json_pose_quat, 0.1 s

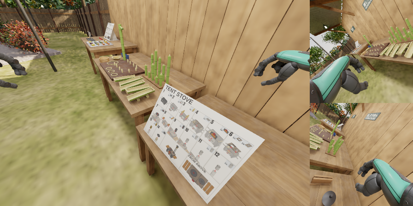R 562 -414 366, 46 2 -89, 89 2 46, 26, tips 15 26 124, 24 67 126, 7 67 125, -10 40 66, -21 39 60. L 558 421 375, 47 -1 -88, -88 0 -47, 34, tips 15 -22 124, 24 -72 126, 6 -71 125, -10 -40 66, -21 -39 60. Base. Head -3 23. Camera 206 -4 537, 79 -5 -61, -5 -100 1
{"right": {"position": [0.562, -0.414, 0.366], "rotation": [0.164, 0.680, 0.694, 0.172], "gripper": 0.026, "thumb": [0.015, 0.026, 0.124], "index": [0.024, 0.067, 0.126], "middle": [0.007, 0.067, 0.125], "ring": [-0.010, 0.040, 0.066], "little": [-0.021, 0.039, 0.060]}, "left": {"position": [0.558, 0.421, 0.375], "rotation": [0.170, -0.687, 0.685, -0.175], "gripper": 0.034, "thumb": [0.015, -0.022, 0.124], "index": [0.024, -0.072, 0.126], "middle": [0.006, -0.071, 0.125], "ring": [-0.010, -0.040, 0.066], "little": [-0.021, -0.039, 0.060]}, "base": [0.000, 0.000, 0.000], "head": [-0.051, 0.401]}

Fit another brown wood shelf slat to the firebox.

{"right": {"position": [0.559, -0.409, 0.341], "rotation": [0.133, 0.618, 0.756, 0.168], "gripper": 0.046, "thumb": [0.015, 0.015, 0.124], "index": [0.024, 0.079, 0.126], "middle": [0.007, 0.079, 0.125], "little": [-0.021, 0.039, 0.059]}, "left": {"gripper": 0.035, "index": [0.024, -0.071, 0.126], "ring": [-0.010, -0.041, 0.066]}}
